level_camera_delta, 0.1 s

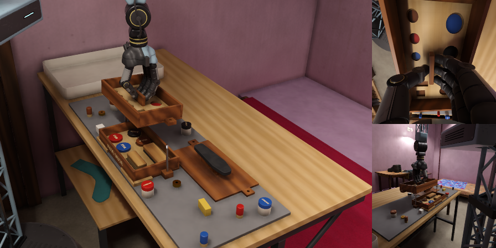R -150 681 1374, -1 100 -1, 86 1 51, 6, tips 0 -21 175, 30 8 178, 0 8 179, -30 9 178. Camera 891, 1 51 86, 100 -2 0

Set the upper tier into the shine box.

R497500455500500500494t500519492i500488495m500487495r500489495
